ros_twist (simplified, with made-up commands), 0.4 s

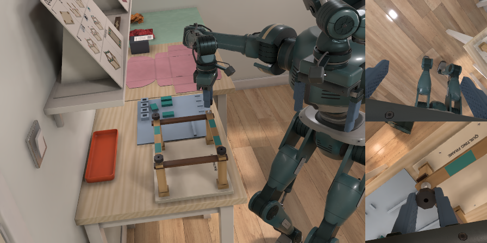R 334 -273 192, 0 0 -100, 85 53 0, 27. L 449 214 398, 0 0 -100, 0 -100 0, 110. Base. Camera 1086 547 840, -51 -66 -55, -76 65 -8

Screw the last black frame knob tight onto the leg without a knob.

right_twist: {linear: {x: 0.000, y: 0.001, z: -0.016}, angular: {x: 0.00, y: 0.00, z: 0.00}}
right_gripper: {position: 0.000}
left_twist: {linear: {x: 0.000, y: 0.000, z: 0.000}, angular: {x: 0.00, y: 0.00, z: 0.00}}
left_gripper: {position: 0.110}
cmd_vel: {linear: {x: 0.000, y: 0.000}, angular: {z: 0.000}}
